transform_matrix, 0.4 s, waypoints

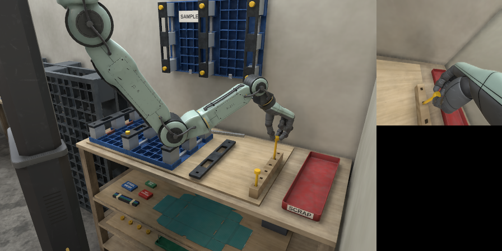R 711 -171 964, 1 -1 -100, 95 -32 1, 11, tips 19 40 148, 31 70 149, 7 70 149, -14 52 67. Base. Camera -136 -790 1447, 51 76 -40, 83 -56 -3
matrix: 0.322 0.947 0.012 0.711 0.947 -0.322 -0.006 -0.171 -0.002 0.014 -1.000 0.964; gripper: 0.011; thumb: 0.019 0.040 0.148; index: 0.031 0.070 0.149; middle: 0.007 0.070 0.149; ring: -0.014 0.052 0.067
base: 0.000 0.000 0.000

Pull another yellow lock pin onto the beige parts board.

matrix: 0.322 0.947 0.013 0.712 0.947 -0.322 -0.006 -0.171 -0.001 0.015 -1.000 0.960; gripper: 0.000; thumb: 0.022 0.063 0.140; index: 0.029 0.057 0.145; middle: 0.007 0.058 0.144; ring: -0.014 0.052 0.068
